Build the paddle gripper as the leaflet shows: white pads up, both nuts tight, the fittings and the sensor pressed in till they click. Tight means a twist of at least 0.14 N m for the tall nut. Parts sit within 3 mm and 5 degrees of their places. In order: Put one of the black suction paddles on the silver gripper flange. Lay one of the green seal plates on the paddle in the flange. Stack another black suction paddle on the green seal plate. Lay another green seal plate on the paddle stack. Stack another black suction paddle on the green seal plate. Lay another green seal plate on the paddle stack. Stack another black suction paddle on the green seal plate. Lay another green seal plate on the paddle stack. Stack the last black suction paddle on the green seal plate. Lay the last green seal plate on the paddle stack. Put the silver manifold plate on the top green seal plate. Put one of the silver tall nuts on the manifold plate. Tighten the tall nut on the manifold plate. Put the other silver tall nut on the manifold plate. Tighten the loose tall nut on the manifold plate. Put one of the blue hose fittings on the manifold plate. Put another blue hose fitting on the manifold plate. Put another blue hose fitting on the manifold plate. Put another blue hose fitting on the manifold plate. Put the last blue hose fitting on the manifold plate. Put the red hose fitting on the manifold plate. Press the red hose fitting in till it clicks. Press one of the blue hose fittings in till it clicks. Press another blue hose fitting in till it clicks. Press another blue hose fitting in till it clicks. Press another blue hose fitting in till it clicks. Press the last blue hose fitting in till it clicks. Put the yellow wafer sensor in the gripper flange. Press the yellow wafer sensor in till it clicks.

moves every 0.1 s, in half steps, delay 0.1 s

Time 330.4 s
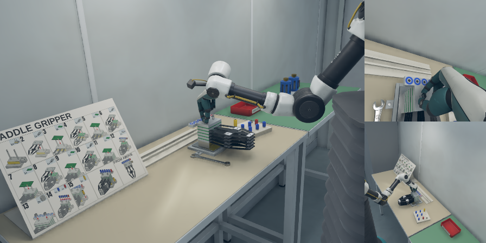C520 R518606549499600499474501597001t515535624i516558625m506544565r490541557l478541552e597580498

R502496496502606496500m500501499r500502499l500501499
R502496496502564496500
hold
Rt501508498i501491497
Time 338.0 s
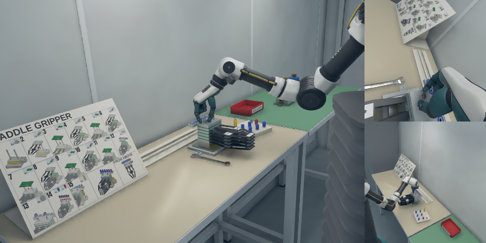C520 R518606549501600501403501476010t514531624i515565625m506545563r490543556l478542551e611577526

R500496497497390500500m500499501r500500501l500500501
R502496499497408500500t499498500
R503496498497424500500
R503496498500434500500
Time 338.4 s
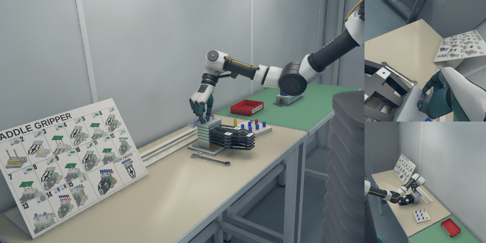C520 R517606549500600501444501417010t515529624i515564625m507544564r490542558l478541552e596564530

R503496498500442500500
R502496496500462500500
Rt499500500
Rt500501500
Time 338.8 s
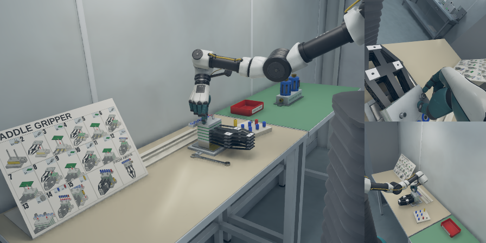C520 R517606549500600500478500402011t514528624i515564625m507544565r490542558l478541552e583551528

R505496496500500500500
Rt501501500m500500503r500499503l501499502
Rt501504500i500496500m500500510r500498508l501498507
hold
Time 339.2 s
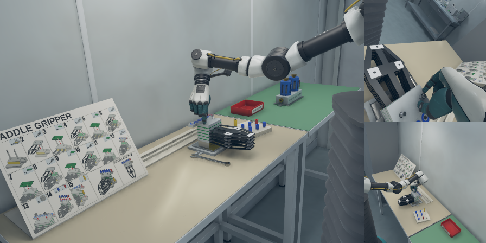C520 R518606549500600500480500402010t514529624i515564625m507544565r490542558l478541553e583551528

R502496496500506500500t501504500
R503496498500514500500t501504500i501496500
R503496498500522500500i500496500
R503496498500530500500t500499500
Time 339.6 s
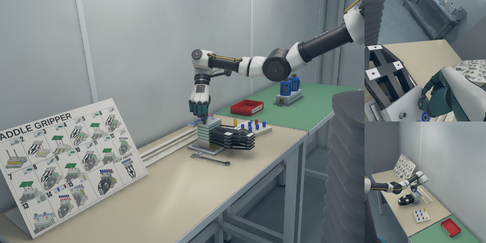C520 R517606549500600500476500403004t515533624i516560625m507544574r490540566l478539559e584553528

R503496498500542500500t500503499
R503498498501556502500t501509497i501493497m500500498r500500498l501500499
R503498498501574502500t501514496i502487495m500500497r500500497l501500497
R502498499500594500500t502514496m500500497
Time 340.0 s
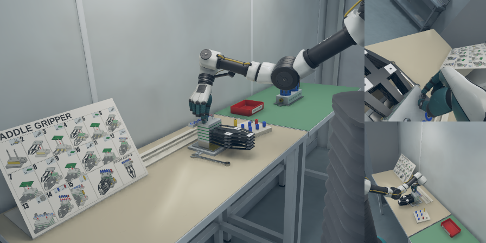C520 R517606549500600500451500413003t514534624i516558625m507544574r490540565l479539559e593562530

R503498498500608500500i502487495m500500497r500500497l501500497
R503498498500616500500m500500497r500500497
R502498496501618502500t503512496m500500497l500500498
R500498497500620500500m500500497r500500497l500500498
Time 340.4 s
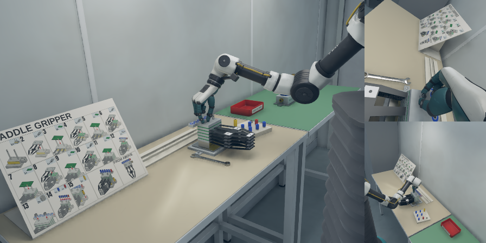C520 R518606549501600500407500463001t514535624i516558625m507544570r490540561l479539555e609575528

R500498497502620499500
R500498497502620499500m500500497r500501497l500501498
R502498496502620499500
R502498496502622499500i502488496m500500497l500501498
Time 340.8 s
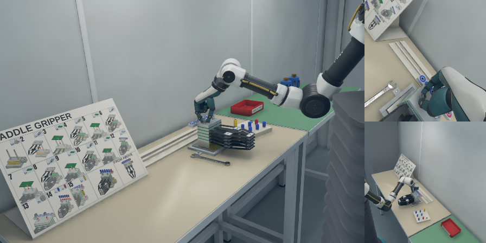C520 R518606549500600499409500541001t514535624i516558625m507544567r491540558l479540553e610583513

R502498496503624498500
R502498496502624496500m500501497r499501499l500501499
R502498496502626496500
R500498497500626497500
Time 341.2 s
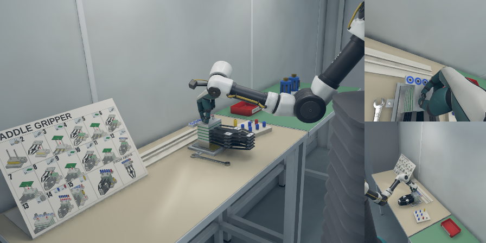C520 R518606549499600499468501595001t514535624i516558625m507545564r490541557l479541551e598581499

R501498494500614497500r500502499l500501500
R502496496500574497500
hold
R502496496500506497500
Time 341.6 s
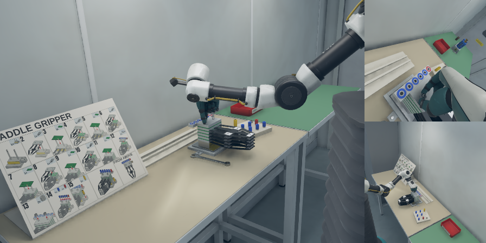C520 R518606549499600500539500592002t514535624i516558625m507545562r490543556l478542551e583568498

hold
hold
hold
hold
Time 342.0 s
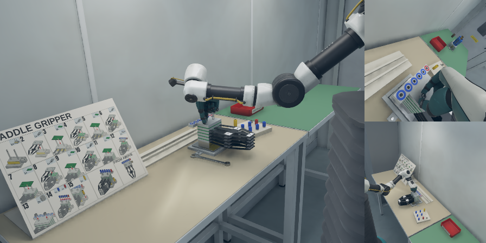C520 R518606549500600500541500591002t514535624i516558625m507545562r490543556l478542551e582567498

hold
R499498496
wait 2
R499498496500498500500t504512497
R501498494500488500500t502506498i501494498
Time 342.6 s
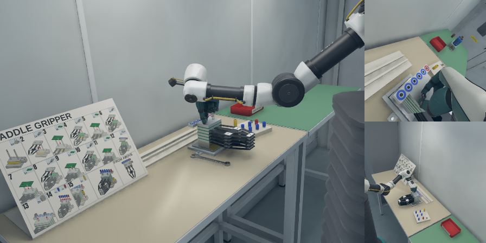C520 R518606549500600500541499591002t514535624i516558625m507545562r490543556l478542551e582567498

R502498496500474500500t500499500i500501500
R500498497498462501500t500497500i500502500
R500498497498450501500t500495500i500504500
R500498497498422501500t500496500
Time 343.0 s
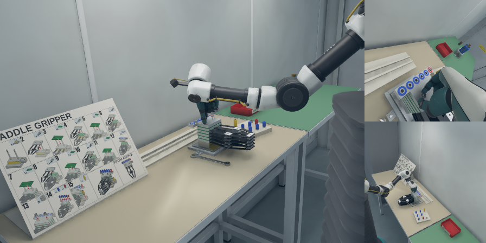C520 R517606549500600500524500597005t514533624i516561626m507545562r490543556l478542551e585570497

R502498499500392500500t500498500
R504498499500374500500
R504498499501368502500
R502498499501370502500
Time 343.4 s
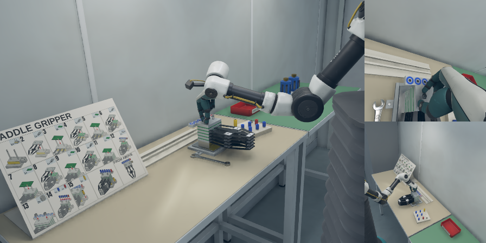C520 R517606549501600499455501589009t514530624i516563625m507545562r490543556l478542551e598580499

R502498499501372502500
R500498497498376501500i499500500
R502498496498378501500
R502498496497378500500
